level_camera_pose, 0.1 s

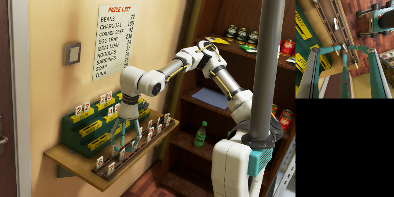R 11 640 876, 0 100 0, 14 0 -99, 29, tips 0 -21 200, 18 11 200, -18 10 200. Base. Camera 711, 7 43 90, 99 -17 0
R503660469500600500514500401029t500500500i500500500m500500500 B500500500

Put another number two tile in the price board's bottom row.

R502663469500600500514500401021t500505500i496497500m504498500
